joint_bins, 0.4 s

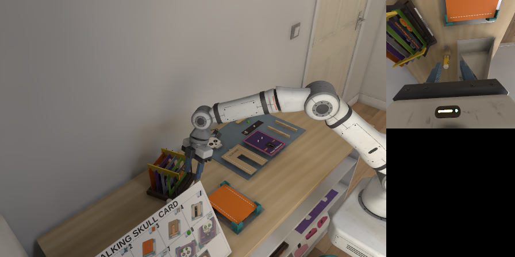R joints -36 42 67 15 61 -59, 598 446 224, 1 29 -96, -100 3 -1, 46. Torso joints 543. Base. Camera -33 1005 1049, 59 -54 -59, -70 -71 -5

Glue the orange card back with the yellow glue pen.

120 168 70 134 139 138 106 128 128 128 128
